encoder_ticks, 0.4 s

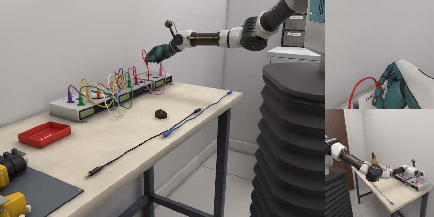R joints 18 54 57 56 -26 60, 524 -706 104, 74 27 -61, 34 -94 0, 2, tips 18 34 107, 19 56 108, 6 46 62, -10 44 55, -22 43 50. Torso joints 362. Base. Camera 376 741 390, 5 -94 -33, -100 -5 -1
2256,2666,2700,2682,1755,2727,2,18,34,107,19,56,108,6,46,62,-10,44,55,-22,43,50,362,0,0,2048

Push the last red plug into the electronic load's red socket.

2231,2660,2705,2683,1785,2732,0,19,44,102,20,47,103,6,46,63,-11,43,56,-22,43,50,362,0,0,2048
